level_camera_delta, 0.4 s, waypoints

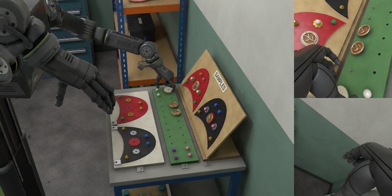R -127 377 490, 0 100 0, 100 0 -5, 81, tips 13 -10 103, 18 89 104, 3 90 105, -11 90 102, -24 88 86. L 64 882 1234, 0 100 -1, -86 0 50, 42, tips 13 -2 98, 12 -76 99, 5 -37 62, -8 -34 55, -18 -32 50. Base. Camera 923, -1 60 80, 100 2 0

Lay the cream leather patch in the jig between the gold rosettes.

R500500500 L519524544501494500499t500500500i500500500m500500500r500500500l501500500 B500500500
